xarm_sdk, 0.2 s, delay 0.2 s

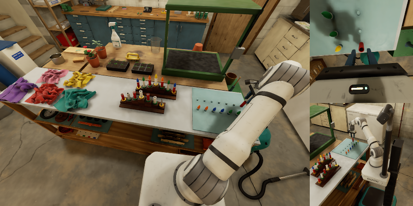R 589 -432 86, 0 0 -100, 100 -7 0, 34. Base. Camera -1 159 707, 62 7 -79, 11 -99 0
arm.set_servo_cartesian([588.9, -431.6, 85.8, 180.0, -0.2, 85.8])
arm.set_gripper_position(262)
base.move(0.0, 0.0, 0.0)

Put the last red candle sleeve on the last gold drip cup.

arm.set_servo_cartesian([589.0, -429.8, 74.0, 180.0, -0.2, 85.8])
base.move(0.1, 0.0, 0.0)
